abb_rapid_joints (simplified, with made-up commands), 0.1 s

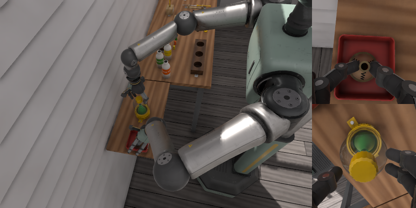R joints 86 -9 -102 42 -79 6 168, 618 38 159, 0 1 -100, 90 -44 0, 60, tips 0 -40 145, 23 38 146, 0 38 147, -23 100 131. L joints 85 45 -124 106 -32 -41 -131, 579 240 76, 55 2 -83, 3 -100 0, 10, tips 0 15 144, 23 -84 143, 0 -13 146, -23 -79 145. Torso joints 838. Base. Camera 301 589 1044, 20 -50 -84, -96 -26 -8
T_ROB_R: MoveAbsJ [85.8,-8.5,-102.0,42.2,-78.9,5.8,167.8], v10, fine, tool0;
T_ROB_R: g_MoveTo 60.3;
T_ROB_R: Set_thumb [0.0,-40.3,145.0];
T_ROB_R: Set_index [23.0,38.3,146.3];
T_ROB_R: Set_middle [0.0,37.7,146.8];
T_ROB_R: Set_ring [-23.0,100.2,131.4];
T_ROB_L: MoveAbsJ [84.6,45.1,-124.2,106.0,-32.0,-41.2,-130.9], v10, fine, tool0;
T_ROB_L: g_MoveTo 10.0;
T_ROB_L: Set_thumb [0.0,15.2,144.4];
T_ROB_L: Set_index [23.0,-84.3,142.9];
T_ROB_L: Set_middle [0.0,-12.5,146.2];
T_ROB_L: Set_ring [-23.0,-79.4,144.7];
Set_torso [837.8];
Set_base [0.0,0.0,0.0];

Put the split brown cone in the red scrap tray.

T_ROB_R: MoveAbsJ [86.1,-8.7,-102.1,42.1,-79.1,6.1,166.8], v20, fine, tool0;
T_ROB_R: g_MoveTo 60.7;
T_ROB_R: Set_thumb [0.0,-40.7,144.9];
T_ROB_R: Set_index [23.0,38.5,146.3];
T_ROB_R: Set_middle [0.0,38.8,146.8];
T_ROB_R: Set_ring [-23.0,103.4,128.2];
T_ROB_L: g_MoveTo 0.0;
T_ROB_L: Set_thumb [0.0,12.2,143.4];
T_ROB_L: Set_index [23.0,-86.3,141.9];
T_ROB_L: Set_middle [0.0,-7.5,145.2];
T_ROB_L: Set_ring [-23.0,-79.9,144.5];
Set_base [0.2,0.1,0.0];
